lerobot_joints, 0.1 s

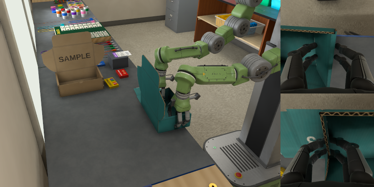R joints -8 15 41 40 32 -105 -48, 622 -125 778, 15 0 -99, 0 100 0, 0, tips 18 -2 144, 18 11 142, -18 7 142, -18 -7 142. L joints -7 20 41 35 47 -118 -43, 606 98 802, 0 -14 -99, 1 99 -14, 45, tips 19 27 147, 18 -34 147, -18 -35 146, -18 28 147. Torso joints 674. Base. Camera 1080 884 1534, -29 -79 -55, -94 35 0
{"right_j1.pos": -8.2, "right_j2.pos": 14.7, "right_j3.pos": 41.2, "right_j4.pos": 39.7, "right_j5.pos": 32.1, "right_j6.pos": -105.4, "right_j7.pos": -48.5, "right_grip.pos": 0, "right_thumb_x.pos": 18.4, "right_thumb_y.pos": -2.5, "right_thumb_z.pos": 144.0, "right_index_x.pos": 18.4, "right_index_y.pos": 10.8, "right_index_z.pos": 141.9, "right_middle_x.pos": -18.4, "right_middle_y.pos": 6.8, "right_middle_z.pos": 142.4, "right_ring_x.pos": -18.4, "right_ring_y.pos": -7.4, "right_ring_z.pos": 142.5, "left_j1.pos": -7.1, "left_j2.pos": 20.2, "left_j3.pos": 40.9, "left_j4.pos": 35.4, "left_j5.pos": 47.5, "left_j6.pos": -117.5, "left_j7.pos": -43.1, "left_grip.pos": 36, "left_thumb_x.pos": 18.5, "left_thumb_y.pos": 27.0, "left_thumb_z.pos": 146.7, "left_index_x.pos": 18.4, "left_index_y.pos": -34.3, "left_index_z.pos": 146.9, "left_middle_x.pos": -18.4, "left_middle_y.pos": -35.3, "left_middle_z.pos": 146.2, "left_ring_x.pos": -18.4, "left_ring_y.pos": 27.6, "left_ring_z.pos": 146.8, "t1.pos": 673.7, "forward.pos": 0.0, "left.pos": 0.0, "turn_left.pos": 0.0}

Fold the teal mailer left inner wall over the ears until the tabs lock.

{"right_j1.pos": -8.2, "right_j2.pos": 14.3, "right_j3.pos": 40.1, "right_j4.pos": 39.9, "right_j5.pos": 31.1, "right_j6.pos": -103.5, "right_j7.pos": -49.5, "right_grip.pos": 0, "right_thumb_x.pos": 17.9, "right_thumb_y.pos": 1.7, "right_thumb_z.pos": 143.2, "right_index_x.pos": 18.4, "right_index_y.pos": -5.8, "right_index_z.pos": 134.8, "right_middle_x.pos": -18.4, "right_middle_y.pos": -4.0, "right_middle_z.pos": 137.4, "right_ring_x.pos": -18.4, "right_ring_y.pos": 5.2, "right_ring_z.pos": 136.6, "left_j1.pos": -8.0, "left_j2.pos": 24.1, "left_j3.pos": 37.5, "left_j4.pos": 33.5, "left_j5.pos": 44.0, "left_j6.pos": -116.0, "left_j7.pos": -44.0, "left_grip.pos": 31, "left_thumb_x.pos": 18.5, "left_thumb_y.pos": 22.0, "left_thumb_z.pos": 146.7, "left_index_x.pos": 18.4, "left_index_y.pos": -32.5, "left_index_z.pos": 146.9, "left_middle_x.pos": -18.4, "left_middle_y.pos": -35.3, "left_middle_z.pos": 147.3, "left_ring_x.pos": -18.4, "left_ring_y.pos": 22.5, "left_ring_z.pos": 146.8, "t1.pos": 672.9, "forward.pos": 0.0, "left.pos": 0.0, "turn_left.pos": 0.0}
